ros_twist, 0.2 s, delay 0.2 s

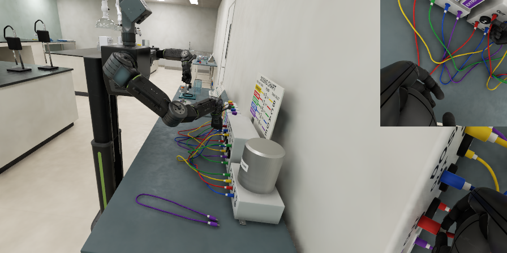R 581 65 145, 34 79 -50, -1 -53 -85, 0, tips 14 32 91, 16 45 92, 5 38 53, -9 36 47, -18 35 43. L 321 247 368, -26 -91 -32, -44 -18 88, 11, tips 14 -23 91, 14 -56 92, 6 -37 62, -9 -33 55, -18 -33 50. Base. Camera 407 -1061 628, -1 91 -41, 99 6 9

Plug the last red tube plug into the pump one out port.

right_twist: {linear: {x: -0.020, y: 0.006, z: -0.005}, angular: {x: 0.00, y: 0.00, z: 0.00}}
right_gripper: {position: 0.000}
right_thumb: {thumb_x: 0.000, thumb_y: 0.000, thumb_z: 0.000}
right_index: {index_x: 0.000, index_y: 0.000, index_z: 0.000}
right_middle: {middle_x: 0.000, middle_y: 0.000, middle_z: 0.000}
right_ring: {ring_x: 0.000, ring_y: 0.000, ring_z: 0.000}
right_little: {little_x: 0.000, little_y: 0.000, little_z: 0.000}
left_twist: {linear: {x: 0.012, y: -0.001, z: -0.003}, angular: {x: 0.00, y: 0.00, z: 0.00}}
left_gripper: {position: 0.012}
left_thumb: {thumb_x: 0.000, thumb_y: 0.000, thumb_z: 0.000}
left_index: {index_x: 0.000, index_y: 0.000, index_z: 0.000}
left_middle: {middle_x: 0.000, middle_y: 0.000, middle_z: 0.000}
left_ring: {ring_x: 0.000, ring_y: 0.000, ring_z: 0.000}
left_little: {little_x: 0.000, little_y: 0.000, little_z: 0.000}
cmd_vel: {linear: {x: 0.000, y: 0.000}, angular: {z: 0.00}}
